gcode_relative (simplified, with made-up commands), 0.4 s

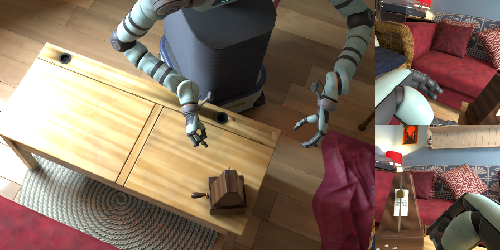R 495 -252 300, 77 28 -58, 57 -70 43, 0, tips 18 37 68, 14 40 105, 5 37 63. L 623 23 413, -4 -82 -57, -100 5 0, 46, tips 13 -10 104, 18 -68 105, 4 -69 105. Camera 1079 -548 1863, -39 16 -91, 37 93 0

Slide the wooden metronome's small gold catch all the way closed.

T1 G91 G1 X-8.4 Y-0.2 Z9.5
T2 G91 G1 X0.2 Y-0.4 Z-0.1 A0.0 B0.0 C0.0 S45.8
